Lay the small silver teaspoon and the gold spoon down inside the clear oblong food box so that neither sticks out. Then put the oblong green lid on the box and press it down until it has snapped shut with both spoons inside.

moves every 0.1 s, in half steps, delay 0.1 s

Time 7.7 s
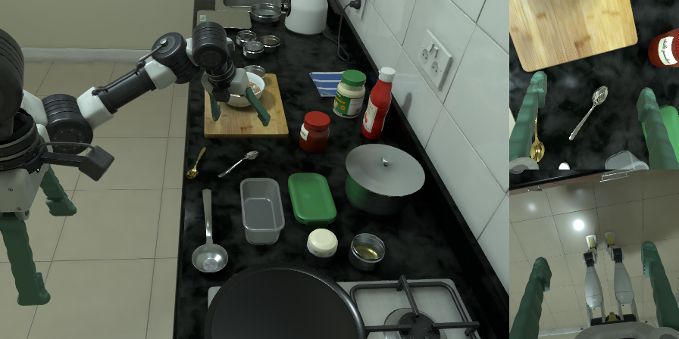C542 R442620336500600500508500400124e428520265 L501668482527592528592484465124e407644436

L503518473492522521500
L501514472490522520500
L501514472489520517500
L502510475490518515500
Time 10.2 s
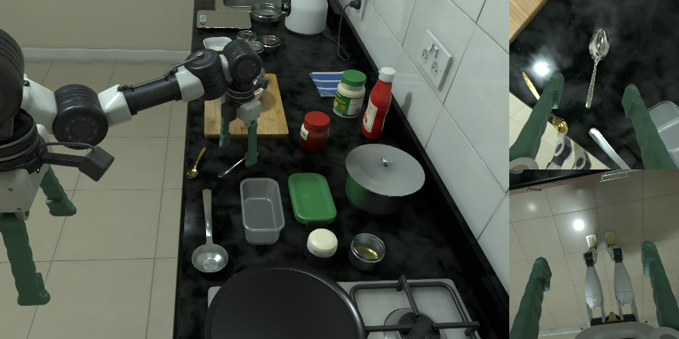C542 R441620336500600500508500400124e428520265 L499683465500600500571500429078e419634430

L498540499500500500460
L500532500
L502518501
L500508500
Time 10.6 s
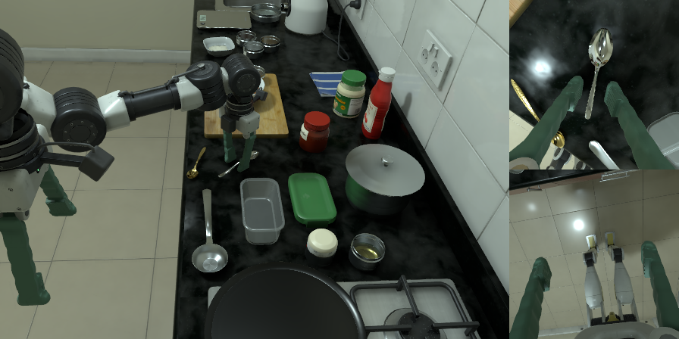C542 R442620336500600500508500400124e428520265 L499691465500600499571500429032e418635430

hold
L500500500
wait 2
L498504499
L498508499501498498475
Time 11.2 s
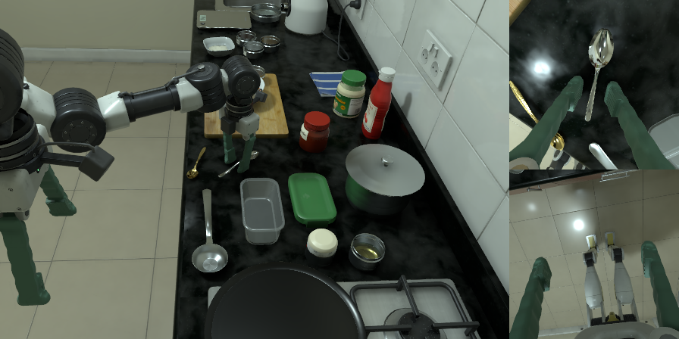C542 R442620336500600500508500400124e428520265 L499692465500600500571500429032e418636430

L498508499
L500504500500500500500
L500502500
hold
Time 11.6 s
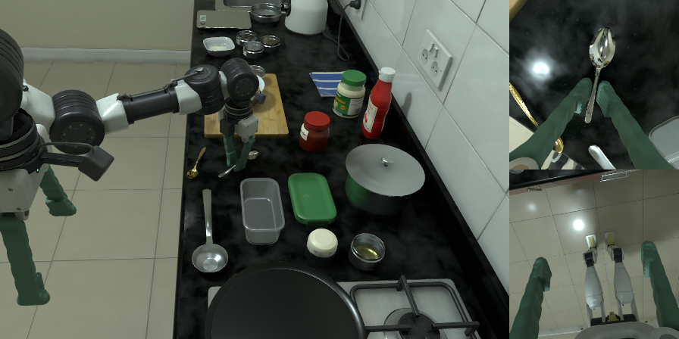C542 R441620336500600500508500400124e428520265 L499693464500600500571500430006e417637429

L500502500500500500497
hold
hold
L500500500
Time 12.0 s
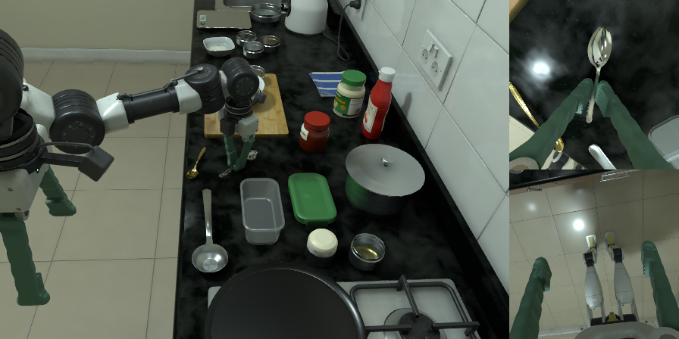C542 R441620335500600500508500400124e428520265 L499692465500600500571500429005e417637430

L500492500
L501478498
L502462489500496500506
L508438477500490500500
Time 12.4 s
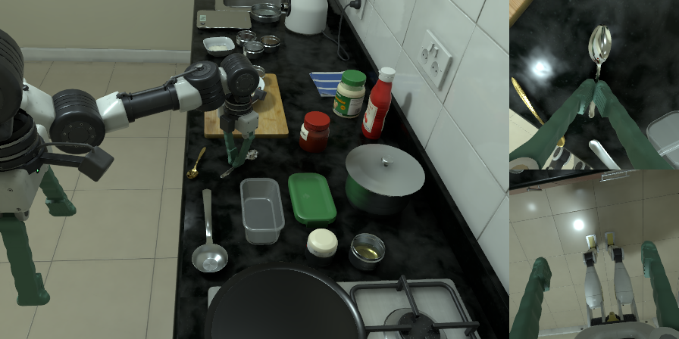C542 R441620335500600500508500400124e429520265 L499689464500600500571500430000e417636429

L514430456500484500500
L512456463500488500500
hold
hold
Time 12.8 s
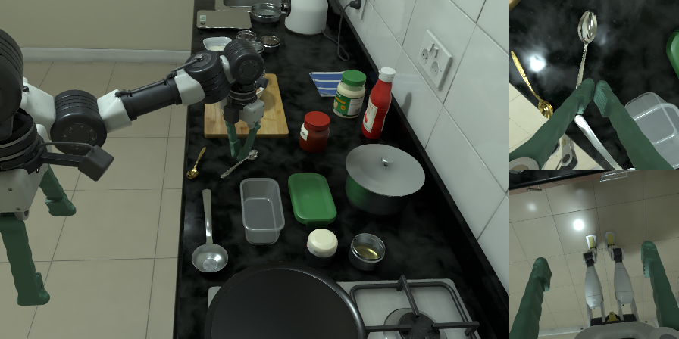C542 R441620335500600500508500400124e428520265 L501678457501600500577499436002e420635427

L501502503499500502500
hold
hold
L497506508500502500530
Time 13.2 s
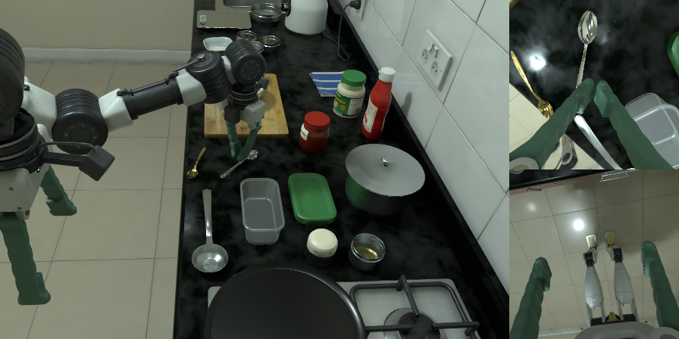C542 R442620336500600500508500400124e428520265 L501679458500600500577500436002e420634427

L495518518500504500500
L493532529500504500500
L494542532500504500500
L497544524500504500500
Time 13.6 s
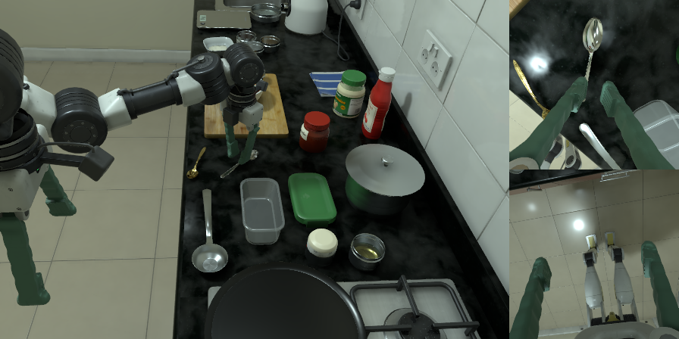C542 R442620336500600500508500400124e428520265 L500683462500600500575500434027e419635428

L499542513
L500532504
L499520502
L500508500
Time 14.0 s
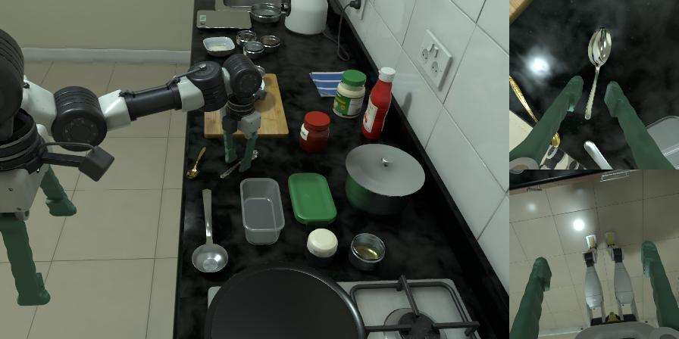C542 R442620335500600500508500400124e428520265 L500691464500600500574500433032e418635430

hold
hold
L499506497
L498510496502502501474
hold
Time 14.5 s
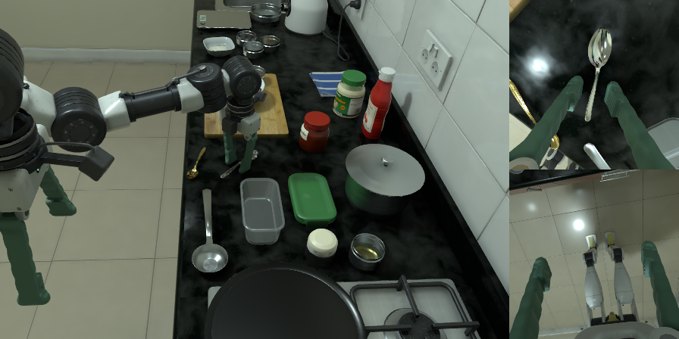C542 R442620336500600500508500400124e428520265 L500692464500600500574500433032e418635430

hold
hold
hold
hold
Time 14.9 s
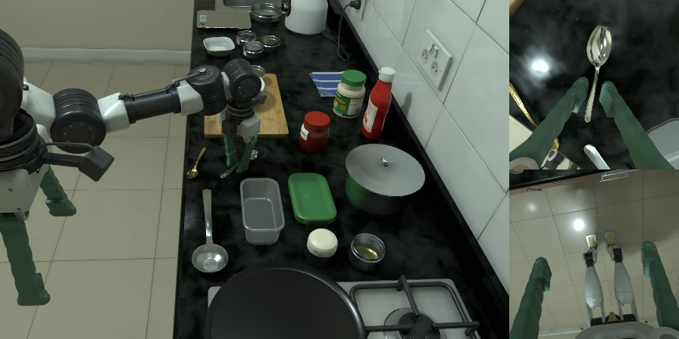C542 R442620335500600500508500400124e428520265 L499693464499600500574501432011e418636429

L500498500
L500490500
L501476498500500500497
L505454492501496498500
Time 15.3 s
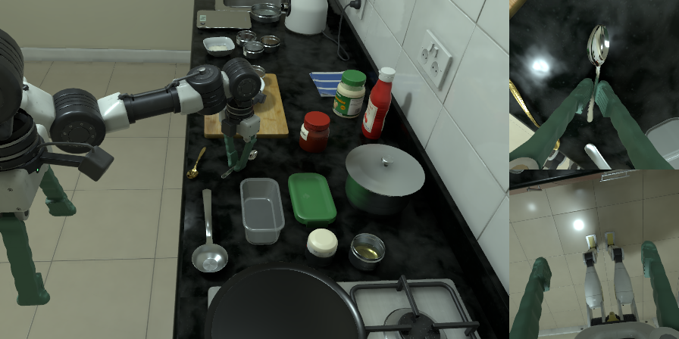C542 R441620336500600500508500400124e428520265 L499692464499600500574501432005e418636429

L507438478500492500500
L512432458500486500500
L520436439500478500500
L523452427500472500500
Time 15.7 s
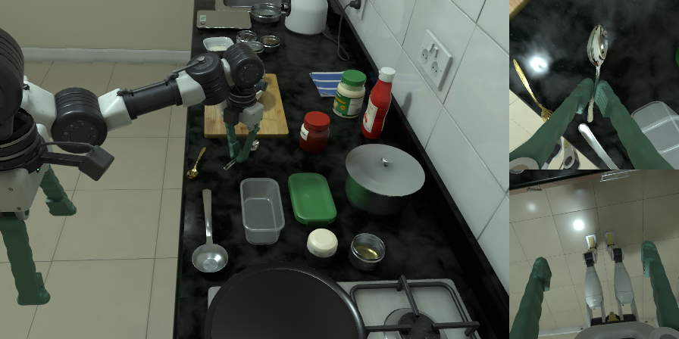C542 R441620336500600500508500400124e428520265 L501680459500600501577500437004e420634427

L524464425499470502500
L522482429499466502500
L522492431500464500500
L521498433500462500500
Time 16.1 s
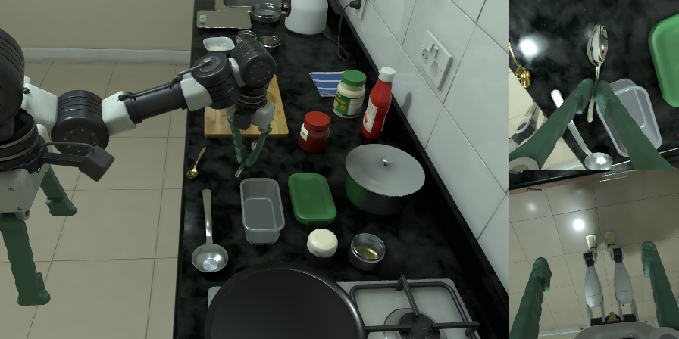C542 R442620336500600500508500400124e428520265 L506672444500600501590500456004e423632421

L522498431498462499500
L521500433498464499500
L521502433500464500500
L521500437500464500500
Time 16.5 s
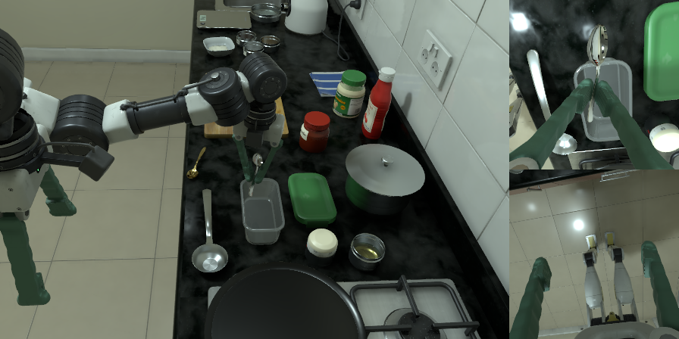C542 R442620336500600500508500400124e428520265 L510672429500600500598500482004e426630414

L519500441500468500500
L514500456500476500500
L509498470498484499500
L505500489
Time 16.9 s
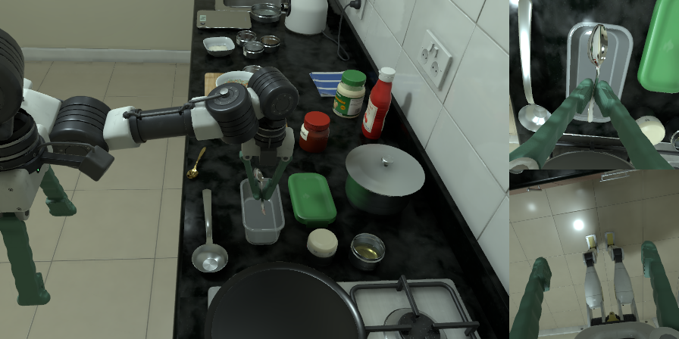C542 R442620335500600500508500400124e428520265 L514672417499600501600501505004e429627408

hold
L500500500500500500500
hold
hold
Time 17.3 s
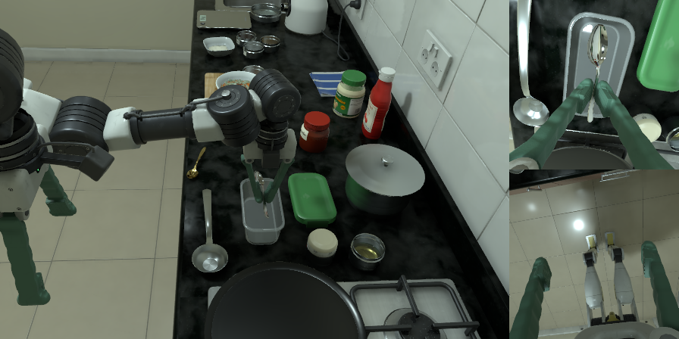C542 R442620336500600500508500400124e428520265 L515672416500600500600500508004e430626407

L500506500502500494500
L502514501503500488500
L503528502502500482500
L508536503502500478500
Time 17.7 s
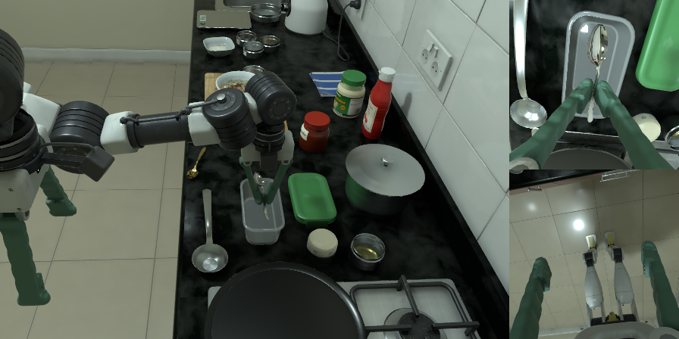C542 R442620335500600500508500400124e429520265 L515673416504600501600496508004e427630407

L509552501502500482500
L510560499500500488500
L510558499
L509548501
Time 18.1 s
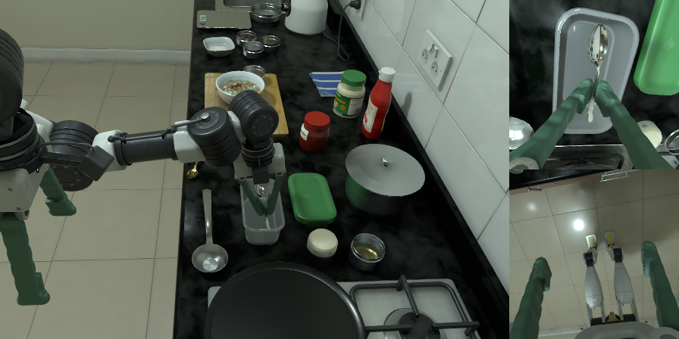C542 R441620336500600500508500400124e428520265 L516683416516599502598484508004e421640405

L506532502
L502518501501500498510
hold
L500502500
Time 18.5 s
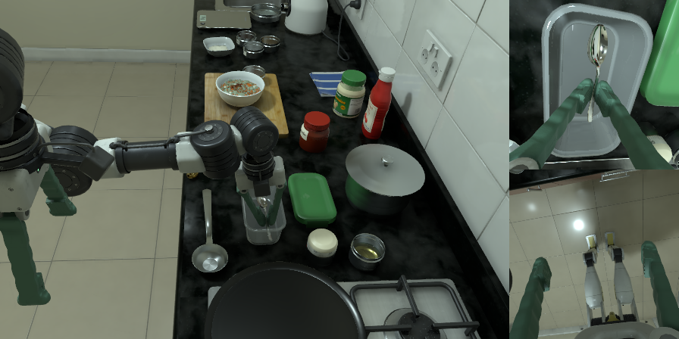C542 R442620336500600500508500400124e428520265 L518691416517598502598483508004e421640403

hold
hold
hold
L498486499
L496468500
